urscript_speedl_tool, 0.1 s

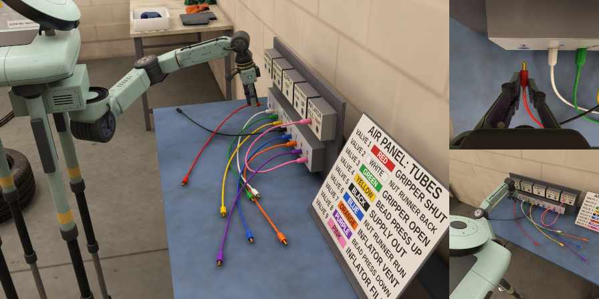R 85 717 1664, 18 98 2, 18 -1 -98, 14. Base. Camera 800, -2 49 87, 100 4 0

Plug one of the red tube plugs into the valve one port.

speedl(in_tool([0.013, -0.007, 0.015, 0.00, 0.00, 0.00]), a=5)
rq_move(255)
set_base([0.000, 0.000, 0.00])
